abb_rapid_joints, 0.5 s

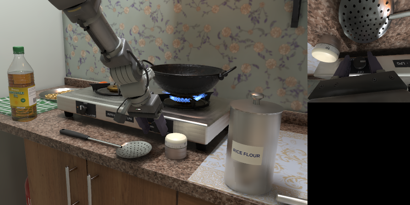R joints -26 66 -19 75 5 15 15, 714 124 895, 49 -10 -86, 0 99 -12, 52. Torso joints 206. Camera 16 -292 1201, 83 50 -26, 52 -85 2
MoveAbsJ [-25.5,65.8,-19.1,74.9,4.8,14.5,15.4], vmax, fine, tool0;
g_MoveTo 51.5;
Set_torso [206.3];

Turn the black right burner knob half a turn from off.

MoveAbsJ [6.1,64.7,19.4,79.2,5.5,6.5,-2.4], vmax, fine, tool0;
g_MoveTo 11.5;
